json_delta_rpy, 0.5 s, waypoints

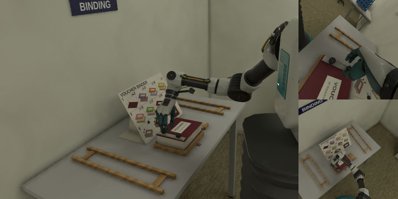R 449 -428 121, 0 0 -100, 42 91 0, 33, tips 15 23 124, 23 71 125, 6 71 125, -10 40 66, -21 39 59. Base. Camera 235 659 696, 25 -90 -36, -97 -23 -9

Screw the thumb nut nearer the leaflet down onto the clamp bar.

{"arm": {"position": {"x": 29.4, "y": -9.1, "z": -22.4}, "rotation": {"roll": -0.1, "pitch": 0.3, "yaw": 11.2}, "thumb": {"thumb_x": 0.2, "thumb_y": -0.1, "thumb_z": 0.0}, "index": {"index_x": 0.0, "index_y": 0.6, "index_z": 0.0}, "ring": {"ring_x": 0.0, "ring_y": 0.1, "ring_z": 0.0}, "little": {"little_x": 0.3, "little_y": -0.1, "little_z": 0.0}}, "base": {"forward": 0.0, "left": -0.1, "turn_left": 0.0}}
